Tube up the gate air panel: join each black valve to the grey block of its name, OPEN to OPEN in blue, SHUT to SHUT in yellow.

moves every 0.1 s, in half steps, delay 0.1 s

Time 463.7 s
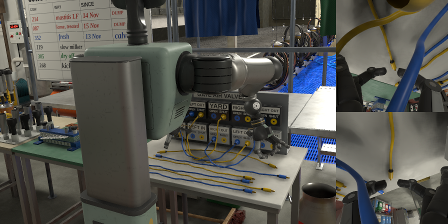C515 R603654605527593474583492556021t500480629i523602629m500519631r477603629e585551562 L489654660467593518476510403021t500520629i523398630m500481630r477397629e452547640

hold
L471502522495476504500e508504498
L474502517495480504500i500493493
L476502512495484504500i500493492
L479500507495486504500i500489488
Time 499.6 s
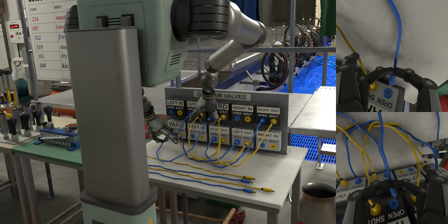C515 R540625651497594534415479549000t500489629i523576646m500506632r477577645e574519569 L486657678538592510417529548000t500514630i523421644m500496633r477422645e418533638

hold
hold
hold
R507498508500504500500 L511498513493500504500
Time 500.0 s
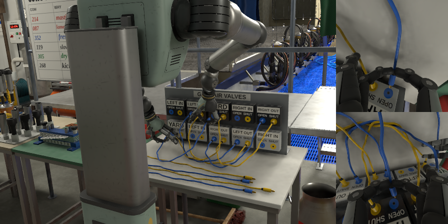C515 R540626651496594534415479549000t500489629i523576646m500506632r477577645e574519569 L486657678538592510417529548000t500514630i523422645m500496633r477422645e418533638

R514498519500510500500 L522498529488500508500
R518500524500512500500 L527496533486502509500t500485490m500523481
R518500524500510500500 L525496532488502508500t500486491m500521483
R516498518t500515490i500501500m500477482r500499500 L520496523493500504500
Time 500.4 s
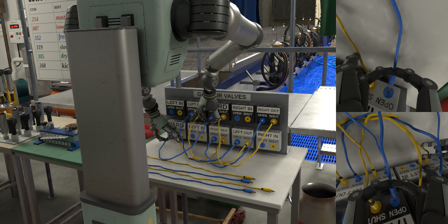C515 R543626656499594534419479555000t500489629i523576646m500506632r477580644e571520571 L491656686533594501416529546000t500514630i523422645m500496633r477422645e433536637

R514498512t500517488m500474478 L510496512
R509498510t500519486m500471474 L505496509501500502500
R509496510t500521484m500469471 L505496509
R508498506500502500500t500522482m500467467 L506496505
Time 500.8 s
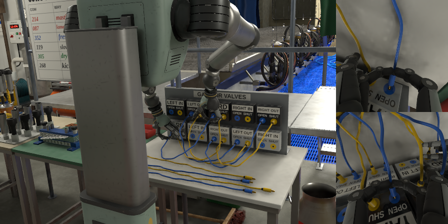C515 R545625659499594534419479555000t500489629i523577645m500506631r477581643e569521572 L492656688532595499415529545000t500514630i523422645m500496633r477422645e440538635

R508498504t500523481m500466465 Lt500485490m500523481
Lt500483488m500526477
Lt500481486m500529473
R508496504 Lt500478483m500532467
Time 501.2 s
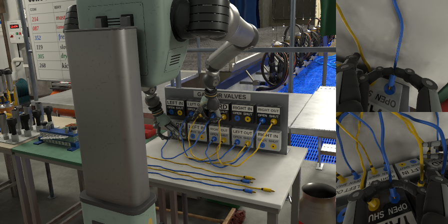C515 R545626659499594534420479556000t500489629i523577645m500506631r477581643e568521572 L493656688532595499415528545000t500514630i523422645m500497633r477422645e440539635

R508494504 L503490503504500499500t500476481m500534463
R510490505 L504484505507500496500t500475479m500535461
R510488505 L506478505509500495500
R510488505 L506476506507500496500
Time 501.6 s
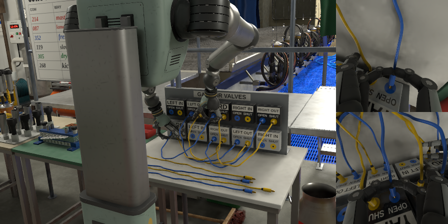C515 R545625659499594534420479556000t500489629i523577645m500506631r477581643e568521572 L492655688533594502416528546000t500513630i523422645m500496633r477422645e436536636

R511486509 L507476510505500496500
R512488511e488490510 L510480512
R509490510 L512484513
R510492512 L510488512
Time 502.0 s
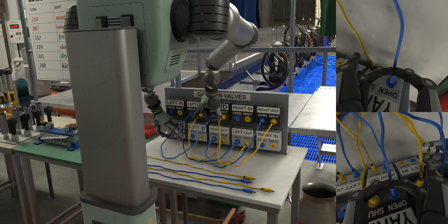C515 R546624659499594533420479556000t500489629i523577645m500506631r477580644e568519573 L493653689534594503416529546000t500513630i523422645m500496633r477422645e435535637

hold
hold
hold
R513490515 L515486514
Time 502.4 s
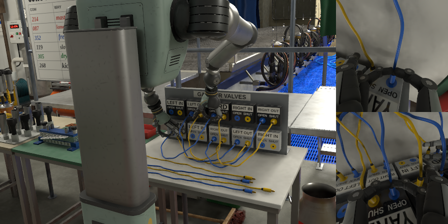C515 R546624660499594533420479556000t500489629i523577645m500506631r477579644e567519573 L493653689534594503416529546000t500513630i523422645m500496633r477422645e435535637

R517488520 L519484519
R520488523 L521482525
R522490524 L520484529
R520492523 L519484532
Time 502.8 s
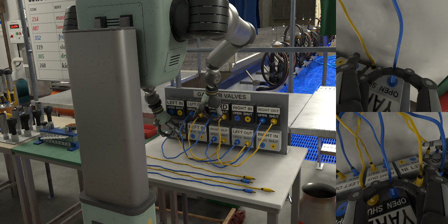C515 R547624661498594533419479555000t500489629i523577645m500506631r477578644e566520574 L494652690534594502416529546000t500513631i523422645m500496633r477422645e439537636

R522490524 L517486528
R522490524
hold
hold
